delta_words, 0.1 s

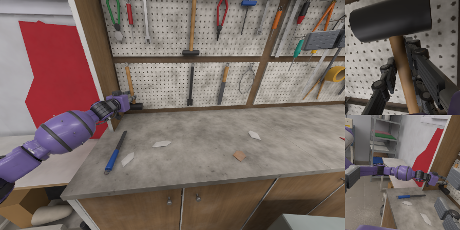R 168 -40 126, -97 7 25, 25 1 97, 128. L -248 241 675, 19 9 98, -98 5 19, 21. Camera 415, 0 48 88, 100 0 0

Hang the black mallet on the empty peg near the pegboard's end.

R near 1 tipaway 0 L left 4 up 3 away 12 tipaway 2 ccw 3 tipleft 2 close 20
